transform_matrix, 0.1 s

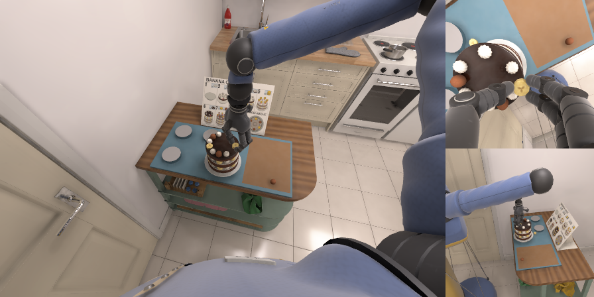R 603 -134 1069, 0 0 -100, -81 -59 0, 18, tips 0 -21 176, 15 19 177, -15 21 178. Base. Head -8 51. Camera 132 -15 1636, 62 -8 -78, -14 -99 0
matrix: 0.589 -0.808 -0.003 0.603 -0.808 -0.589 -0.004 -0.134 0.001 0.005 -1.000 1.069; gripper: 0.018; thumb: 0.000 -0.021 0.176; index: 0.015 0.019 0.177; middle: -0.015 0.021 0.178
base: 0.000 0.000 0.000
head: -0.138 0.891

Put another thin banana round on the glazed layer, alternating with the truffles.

matrix: 0.616 -0.788 -0.002 0.606 -0.788 -0.616 -0.002 -0.125 0.000 0.003 -1.000 1.059; gripper: 0.004; thumb: 0.000 -0.014 0.174; index: 0.015 0.014 0.176; middle: -0.015 0.014 0.176
